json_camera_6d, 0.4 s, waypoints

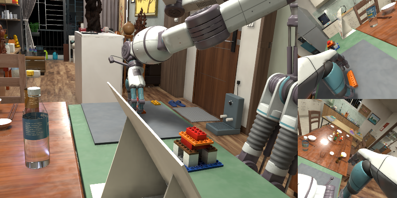R -88 -435 1210, -5 97 25, -98 0 -19, 119, tips 21 -14 152, 30 130 154, 6 130 155. L -64 34 1215, -5 97 24, -31 -24 92, 68, tips 22 -13 153, 34 -102 155, 9 -102 155. Camera 398, 5 -97 -25
{"right": {"position": [-0.088, -0.435, 1.210], "rotation": [0.182, 0.257, -0.949, -0.982, 0.002, -0.188], "gripper": 0.119, "thumb": [0.021, -0.014, 0.152], "index": [0.030, 0.130, 0.154], "middle": [0.006, 0.130, 0.155]}, "left": {"position": [-0.064, 0.034, 1.215], "rotation": [-0.950, 0.028, -0.312, -0.309, -0.239, 0.920], "gripper": 0.068, "thumb": [0.022, -0.013, 0.153], "index": [0.034, -0.102, 0.155], "middle": [0.009, -0.102, 0.155]}}

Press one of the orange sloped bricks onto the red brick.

{"right": {"position": [-0.088, -0.435, 1.210], "rotation": [0.182, 0.257, -0.949, -0.982, 0.002, -0.188], "gripper": 0.119, "thumb": [0.021, -0.014, 0.152], "index": [0.030, 0.130, 0.154], "middle": [0.006, 0.130, 0.155]}, "left": {"position": [-0.063, 0.062, 1.221], "rotation": [-0.950, 0.028, -0.312, -0.310, -0.239, 0.920], "gripper": 0.068, "thumb": [0.022, -0.014, 0.153], "index": [0.034, -0.102, 0.155], "middle": [0.009, -0.101, 0.154]}}
